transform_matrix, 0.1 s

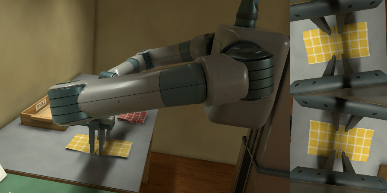R 515 -140 15, 0 10 -99, 100 0 0, 26. L 513 -33 14, 0 -8 -100, -100 0 0, 25. Base. Camera 253 895 604, 9 -94 -34, -99 -13 10
right matrix: -0.002 1.000 0.003 0.515 0.994 0.002 0.105 -0.140 0.105 0.003 -0.994 0.015; gripper: 0.026
left matrix: 0.003 -1.000 0.000 0.513 -0.996 -0.003 -0.084 -0.033 0.084 0.000 -0.996 0.014; gripper: 0.025
base: 0.000 0.000 0.000

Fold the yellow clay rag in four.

right matrix: -0.002 1.000 0.002 0.517 0.994 0.002 0.107 -0.140 0.107 0.002 -0.994 0.010; gripper: 0.023
left matrix: 0.003 -1.000 -0.001 0.516 -0.996 -0.003 -0.084 -0.033 0.084 0.002 -0.996 0.011; gripper: 0.022
base: 0.000 0.000 0.001
